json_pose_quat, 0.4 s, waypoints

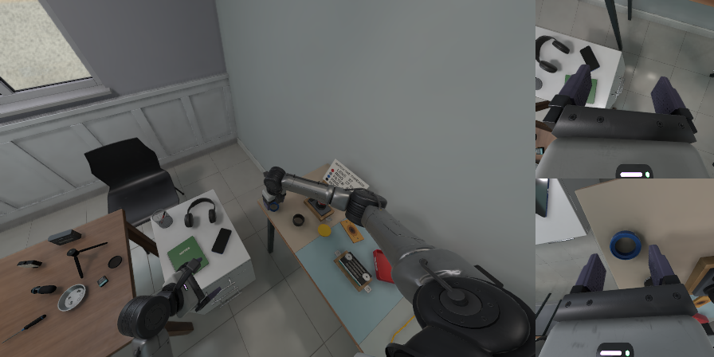R 534 -370 51, 0 0 -100, -16 -99 0, 67. L 427 17 163, 13 -68 -72, -98 0 -18, 94. Base. Camera 217 -51 769, 48 -42 -77, -66 -75 0
{"right": {"position": [0.534, -0.370, 0.051], "rotation": [0.001, -0.997, 0.081, -0.001], "gripper": 0.067}, "left": {"position": [0.427, 0.017, 0.163], "rotation": [0.199, 0.632, -0.679, 0.315], "gripper": 0.094}, "base": [0.000, 0.000, 0.000]}

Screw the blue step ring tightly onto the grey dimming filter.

{"right": {"position": [0.534, -0.372, 0.028], "rotation": [0.002, -0.997, 0.077, 0.001], "gripper": 0.064}, "left": {"position": [0.426, 0.017, 0.163]}}
